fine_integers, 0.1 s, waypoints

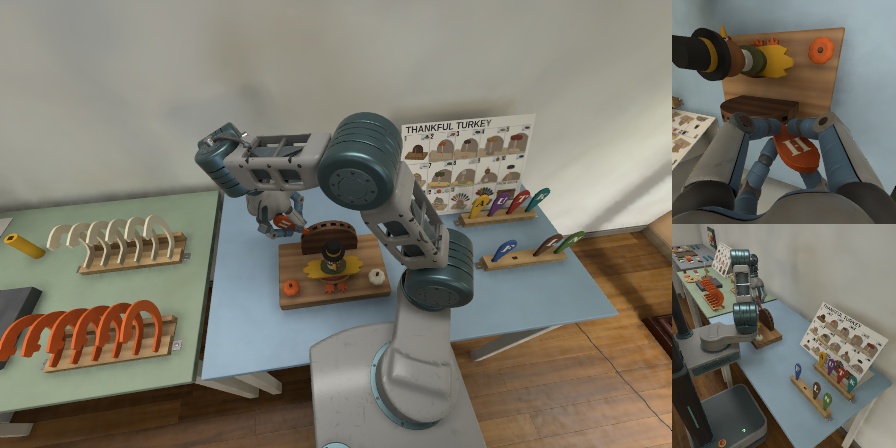R 428 209 178, 0 -33 -94, 68 69 -25, 18, tips 0 -18 157, 19 0 157, 0 19 157, -19 0 157. Base. Head -7 54. Camera 12 154 743, 58 -8 -81, -13 -99 0
42820,20922,17820,10955,27754,-4770,1773,0,-1801,15710,1853,0,15694,0,1872,15707,-1901,0,15688,0,0,0,-1305,9451

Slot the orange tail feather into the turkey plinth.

42827,20978,17873,10970,27731,-4761,4482,0,-3301,15710,3119,0,15698,0,3272,15707,-3301,0,15688,-21,1,-3,-1282,9401
